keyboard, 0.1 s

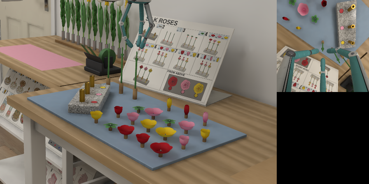R 10 307 1538, 0 100 0, -73 0 68, 28, tips 0 -20 200, 18 10 200, -18 10 200. Base. Camera 515, 1 30 95, 100 -5 0

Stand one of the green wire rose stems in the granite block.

> f4 s1
